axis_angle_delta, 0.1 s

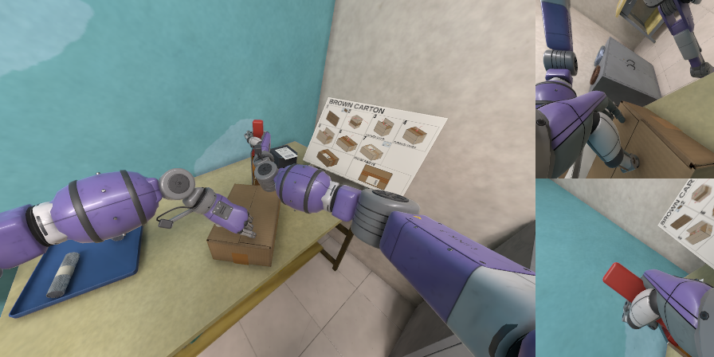R 749 -52 290, 77 63 10, 61 -77 15, 0, tips 14 55 113, 20 37 76, 5 34 74, -10 29 71. L 461 -1 119, 34 -27 -90, 59 80 -1, 41, tips 13 -8 124, 15 -85 126, 6 -43 74, -10 -40 66. Base. Camera 131 -16 547, 78 -15 -60, -19 -98 0

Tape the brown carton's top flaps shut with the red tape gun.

right position: 0.1 0.0 0.0; rotation: 0.00 0.99 -0.15 1.1; thumb: 0.3 2.3 -1.4; index: -0.1 -0.5 0.0; middle: 0.1 -0.1 -0.5; ring: 0.1 0.0 -0.4
left position: 0.0 0.0 -1.0; rotation: 0.56 0.83 0.00 0.6; gripper: 4.4; thumb: 0.8 0.1 0.0; index: 0.2 -0.4 0.0; middle: 0.0 0.0 0.0; ring: 0.0 0.0 0.0
base: 0.0 0.0 0.0
